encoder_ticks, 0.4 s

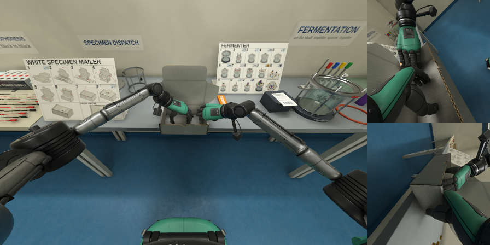R joints 43 41 -44 97 61 -47 -68, 590 -127 848, 65 -6 -76, 4 100 -5, 8, tips 14 54 122, 20 74 125, 4 79 125, -12 79 121, -27 84 110. L joints 70 24 -68 69 90 -62 -54, 567 14 837, 7 -1 -100, -7 100 -1, 59, tips 14 -8 124, 20 -81 125, 4 -84 126, -12 -85 122, -27 -84 111. Torso joints 245. Base. Head 0 40. Camera 133 -1 1297, 68 0 -73, 0 -100 0
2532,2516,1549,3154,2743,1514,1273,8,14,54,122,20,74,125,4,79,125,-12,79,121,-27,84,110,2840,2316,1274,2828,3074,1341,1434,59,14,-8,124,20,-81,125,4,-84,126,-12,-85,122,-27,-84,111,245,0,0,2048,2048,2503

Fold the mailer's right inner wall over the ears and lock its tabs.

2527,2509,1541,3144,2740,1528,1256,0,17,70,114,20,71,124,4,79,124,-12,79,121,-27,85,110,2831,2309,1276,2808,3083,1345,1412,58,15,-11,124,21,-83,126,4,-85,126,-12,-85,122,-27,-88,109,244,0,0,2048,2048,2503
